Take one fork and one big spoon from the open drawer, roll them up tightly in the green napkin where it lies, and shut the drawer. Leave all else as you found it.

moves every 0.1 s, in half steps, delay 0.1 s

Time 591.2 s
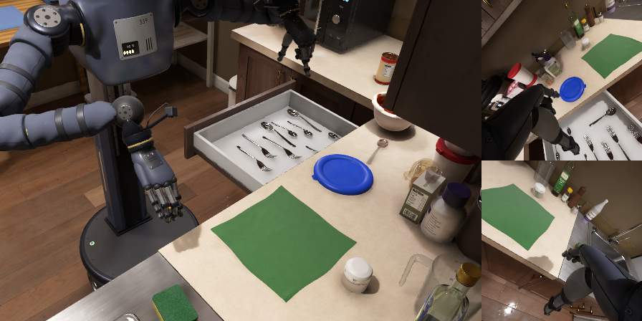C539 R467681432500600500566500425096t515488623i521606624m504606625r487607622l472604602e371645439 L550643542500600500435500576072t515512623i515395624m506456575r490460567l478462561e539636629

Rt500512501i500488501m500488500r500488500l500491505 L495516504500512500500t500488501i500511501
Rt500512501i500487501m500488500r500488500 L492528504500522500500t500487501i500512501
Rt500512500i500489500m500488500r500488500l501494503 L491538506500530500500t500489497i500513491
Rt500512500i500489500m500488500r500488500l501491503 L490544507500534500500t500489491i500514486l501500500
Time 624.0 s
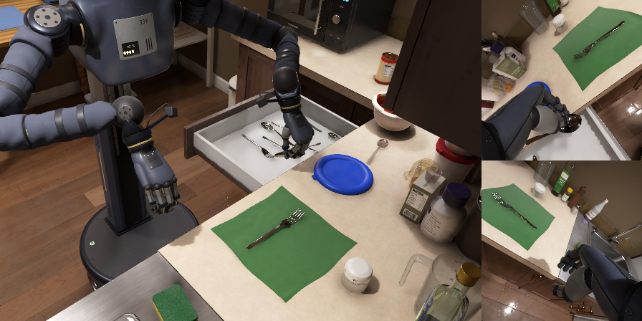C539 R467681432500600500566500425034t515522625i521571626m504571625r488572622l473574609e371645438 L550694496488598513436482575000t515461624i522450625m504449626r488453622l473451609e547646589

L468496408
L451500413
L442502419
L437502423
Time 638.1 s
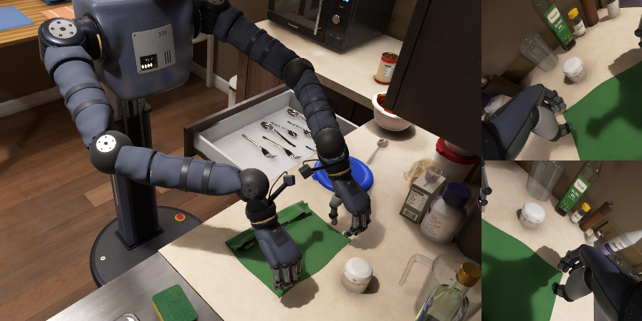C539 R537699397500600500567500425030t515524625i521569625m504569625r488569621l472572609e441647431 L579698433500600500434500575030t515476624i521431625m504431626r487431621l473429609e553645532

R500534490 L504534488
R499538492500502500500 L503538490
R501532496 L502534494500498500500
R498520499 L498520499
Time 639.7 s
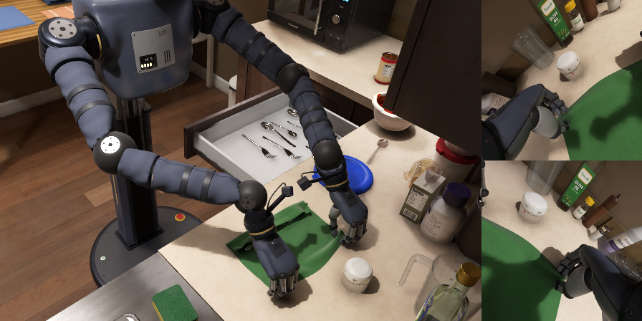C539 R537706396500600500566500425012t515532624i521561625m504558625r488561621l472560609e443650434 L579706431500600500433500575013t515470625i521441625m504442625r487440621l472439609e550649529

Rt500505500i500496500m500495500r500496500l501494500 Lt500494500i500505500m500505500r500504500l500505500
Rt500505500i500496500m500495500r500496500l501494500 Lt500493500i500505500m500505500r500504500l500505500
Rt500505500i500496500m500495500r500496500l500495500 Lt500493500i500506500m500505500r500505500l500505500
Rt500505500i500496500m500495500r500496500 Lt500492499i500506499m500505500r500505500l500505500
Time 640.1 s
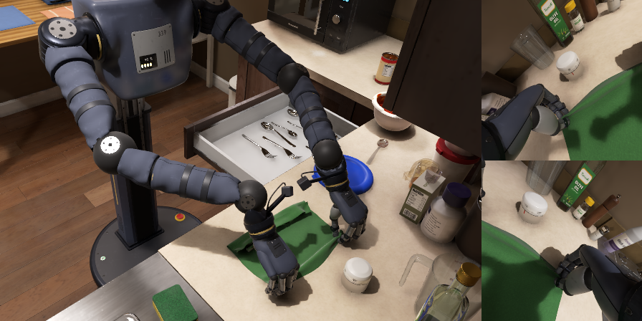C539 R537706396500600500566500425002t515537625i521556625m504552625r488556621l472552610e443650434 L579706431500600500433500575003t515466625i521447626m504448625r487445621l472446609e550649529

Rt500506500i500496500m500496500r500496500 Lt500491499i500506499r500505500
Rt501507500i500495500r500496500 Lt500490499r500505500
Rt501503499i500494499r500496500 Lt501490497m500503499
Rt501504499r500496500 Lt502482493i499508497m501505497
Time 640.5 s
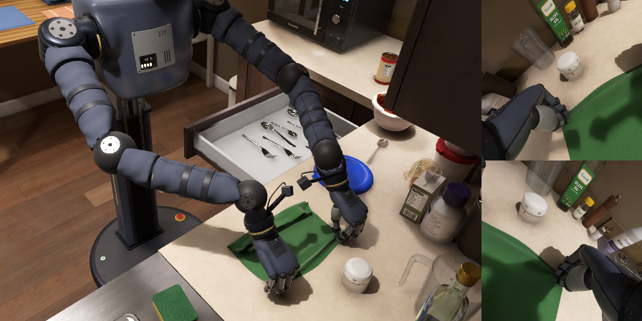C539 R537706396500600500566500425000t515539626i521553626m504549626r488551621l472549610e443650434 L579706431500600499433501575000t514463626i522450625m504451626r487451622l472451609e550649529

Rt501513496i500494498m500496498 Lt503475490i498513495m501508496
Rt502521493i499491496m500494497 Lt503474490
Rt502526490i499488495m501493496
R500508497500500500500 L504508501500500500500
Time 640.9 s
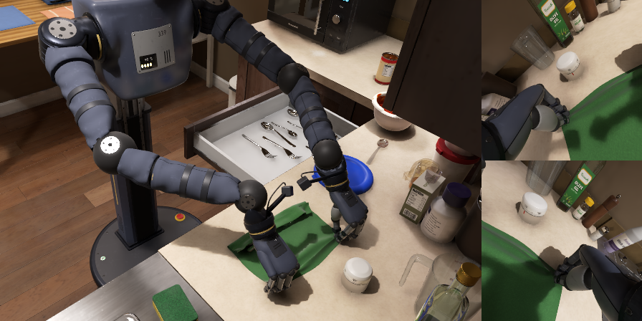C539 R537706395500600500566500425000t515540626i521552626m503547626r488547621l472549610e443650434 L579706431500600499433501575000t515462626i522451625m504452626r487453621l472451609e550649529

R497498500497500498500t502524490 L500496503497500498500
R495484504495500496500 L498482506496500495500
R491468509494500495500 L493468513495500494500e521490530
R485458514493500493500e468492477 L488460516492500494500e524488532
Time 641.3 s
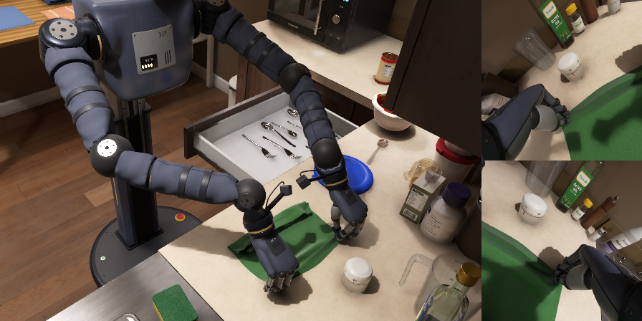C539 R537704396502600498566497425000t516542625i523552626m505547626r488547621l472549610e440651432 L579705431502600498433503575000t515462626i522451625m504452626r487453621l472451609e551649531

R484464516495500494500 L487464518494500495500
R487476511497500498500 L488476513497500498500
R494490505 L495490506
R499498502500500500500 L502498501500500500500
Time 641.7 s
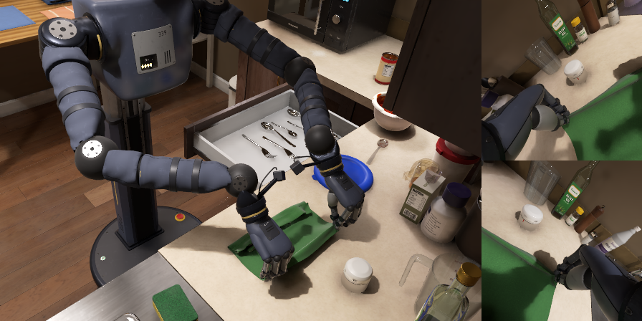C539 R534697398506600493566491425000t516542625i523552626m505547626r488547621l472549610e434649428 L577697435506600493434509574000t515462626i522451625m504452626r487453621l472451609e555647537

hold
hold
L499500502
hold
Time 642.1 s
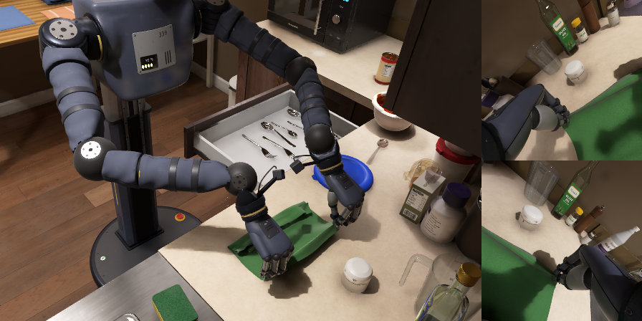C539 R534697398506600493566491425000t516542625i523552626m505547626r488547621l472549610e434650428 L577697435506600493434509574000t515462626i522451625m504452626r487453621l472451609e556647538

hold
hold
hold
hold
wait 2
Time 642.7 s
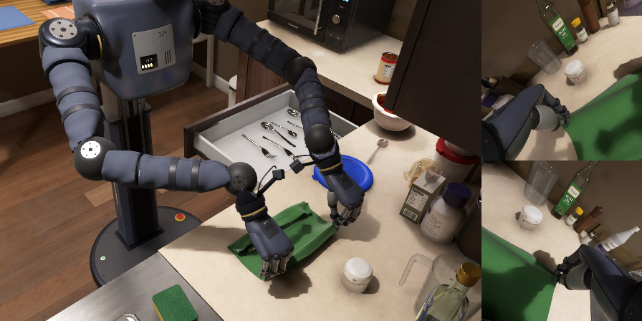C539 R534697399506600493566491425000t516542625i523552626m505547626r488547621l472549610e434649428 L577697435506600493434509574000t515462626i522451625m504452626r487453621l472451609e556647538

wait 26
R487490515497500498500t501522491i497488495m500494497 L487490515497500498500t502475490
R472480532495500496500t501520492i497489495 L472480532495500494500t502477491i498511495
R460472542494500495500t501519493i497489496m500495497 L461472544493500493500t502478492i498510496m501506497
R456470547493500493500t501518493i498490496 L457470550492500494500t502479492
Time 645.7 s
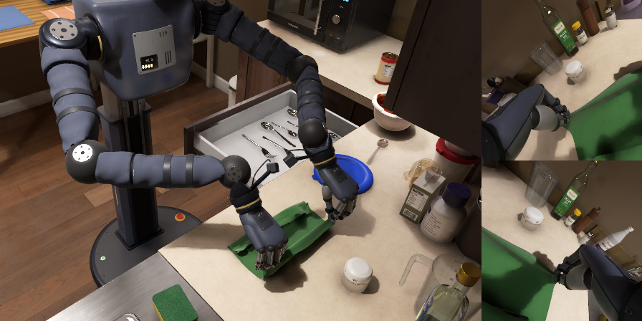C539 R530694403508599491566488426000t515542625i522553626m504547626r488547621l472549610e430650427 L573694439509599490434513574000t515462626i523451625m504452626r487453621l472451609e557647542

R454476551491500491500t501517493e448508487 L455476552490500493500t501480493i497510496m501505497
R453484552489500492500t501517494m501495498e450510491 L454484551490500490500i498509496
R453500552485500489500e451520497 L453500552489500487500
R453514552485500487500t501516494e450528504 L454514553485500487500t502480493e501520553
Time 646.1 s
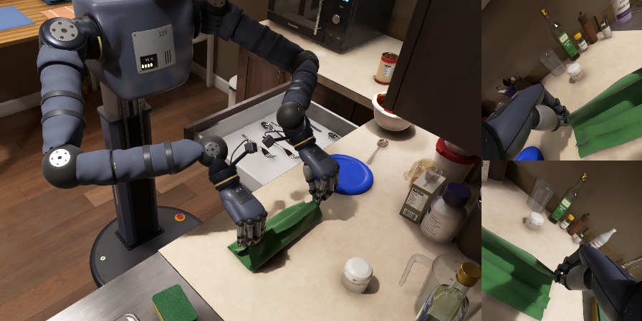C539 R520689414515597482564477427000t515542625i522553626m504547626r488547621l472549610e418653424 L563689450516597482435524572000t515462626i522451625m504452626r487453621l472451609e560649554

R454526553483500486500e453536511 L455526552483500486500e496526554
R457534550482500484500i498491496m500495497e457538516 L457534550483500486500t501480493e488534548
R460542545483500486500 L459544547483500486500i498508497e483538544
R462546542485500487500 L462548542485500487500
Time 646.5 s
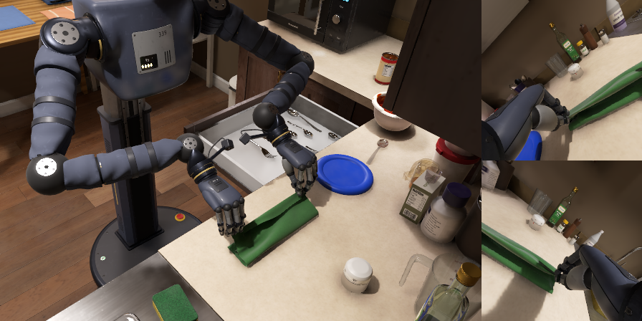C539 R510695425527592470561460431000t515542625i521553626m504547626r488547621l472549610e408660426 L553695461527592470439540568000t515462626i522451625m504452626r487453621l472451609e559655565

R470544535488500489500 L469542532488500489500
R478536524490500493500i500491497 L478534524491500491500t501481493
R489520512 L489520512
R496508505
